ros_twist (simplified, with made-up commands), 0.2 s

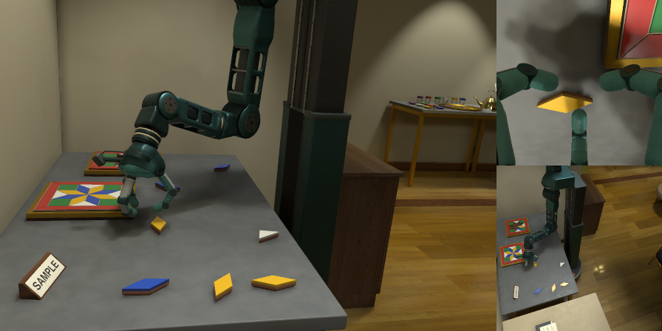R 370 199 32, 1 -1 -100, -58 -81 0, 48, tips 0 -33 136, 28 16 137, -28 16 137. Base. Camera 420 1167 419, -28 -92 -27, -96 27 7

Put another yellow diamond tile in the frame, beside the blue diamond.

twist: {linear: {x: -0.115, y: 0.081, z: -0.048}, angular: {x: 0.00, y: 0.03, z: 0.29}}
gripper: {position: 0.048}
thumb: {thumb_x: 0.000, thumb_y: 0.000, thumb_z: 0.000}
index: {index_x: 0.000, index_y: 0.000, index_z: 0.000}
middle: {middle_x: 0.000, middle_y: 0.000, middle_z: 0.000}
cmd_vel: {linear: {x: 0.000, y: 0.000}, angular: {z: 0.00}}
